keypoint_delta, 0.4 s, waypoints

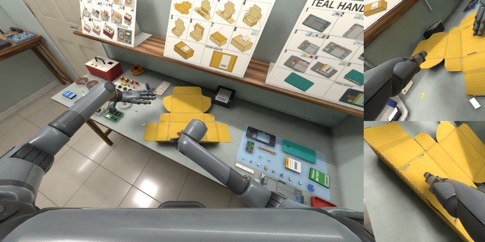R 33 645 303, 5 95 -30, -11 30 95, 29, tips 58 103 74, 33 143 97, 6 154 101, -22 145 97. L -237 587 524, 17 98 14, -83 21 -52, 27, tips 62 -101 75, 33 -139 101, 6 -149 105, -22 -142 99. Base. Head 0 54. Camera 1469, 0 81 58, 100 0 0

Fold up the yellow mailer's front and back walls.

R501511503499497496500497486t500500500i500500500m500497504r500500500 L500501501504499503496501498t496497499i500497495m500496496r500499499 B500500500
